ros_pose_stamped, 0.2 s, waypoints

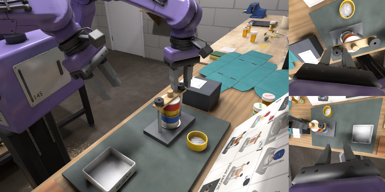R 428 -67 213, 37 20 -91, -5 -97 -23, 40. L 571 108 153, 0 0 -100, -73 -69 0, 35. Base. Camera 685 -425 457, -35 77 -54, 92 38 -6
right_pose: {position: {x: 0.4285, y: -0.0673, z: 0.2130}, orientation: {x: -0.975, y: 0.048, z: -0.185, w: 0.111}}
right_gripper: {position: 0.0399}
left_pose: {position: {x: 0.5709, y: 0.1078, z: 0.1526}, orientation: {x: 0.919, y: -0.395, z: 0.001, w: 0.001}}
left_gripper: {position: 0.0352}
base: {forward: 0.0000, left: 0.0000, turn_left: 0.000}

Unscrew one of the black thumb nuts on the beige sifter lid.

right_pose: {position: {x: 0.4284, y: -0.0675, z: 0.2131}, orientation: {x: -0.975, y: 0.048, z: -0.185, w: 0.111}}
left_pose: {position: {x: 0.5711, y: 0.1077, z: 0.1524}, orientation: {x: 0.824, y: -0.566, z: 0.001, w: 0.001}}
